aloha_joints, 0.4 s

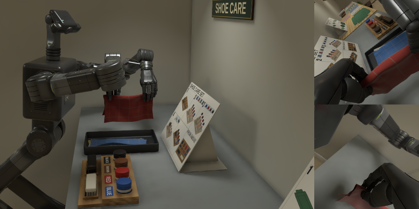R joints 109 24 -85 123 106 -53 -1, 267 69 187, 0 3 -100, -19 98 3, 0, tips 14 39 124, 21 54 126, 4 55 126, -12 49 122, -28 50 109. L joints 82 45 -58 109 99 -78 -17, 437 102 176, 0 -2 -100, -19 98 -2, 1, tips 15 -39 124, 21 -55 126, 4 -55 125, -13 -50 122, -27 -52 110. Torso joints 237. Base. Camera 535 -1642 602, -2 97 -25, 100 2 0
[1.426, 0.783, -1.008, 1.895, 1.731, -1.360, -0.303, 0.01, 0.015, -0.039, 0.124, 0.021, -0.055, 0.126, 0.004, -0.055, 0.125, -0.013, -0.050, 0.122, -0.027, -0.052, 0.110, 1.897, 0.413, -1.489, 2.152, 1.854, -0.924, -0.019, 0.00, 0.014, 0.039, 0.124, 0.021, 0.054, 0.126, 0.004, 0.055, 0.126, -0.012, 0.049, 0.122, -0.028, 0.050, 0.109, 0.237, 0.000, 0.000, 0.000]

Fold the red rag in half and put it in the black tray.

[1.424, 0.784, -1.009, 1.886, 1.732, -1.362, -0.311, 0.00, 0.015, -0.040, 0.124, 0.021, -0.054, 0.125, 0.004, -0.054, 0.125, -0.013, -0.050, 0.122, -0.027, -0.052, 0.110, 1.893, 0.409, -1.491, 2.142, 1.857, -0.926, -0.027, 0.00, 0.015, 0.041, 0.124, 0.021, 0.052, 0.126, 0.004, 0.055, 0.126, -0.012, 0.049, 0.122, -0.028, 0.051, 0.109, 0.237, -0.013, -0.007, -0.052]
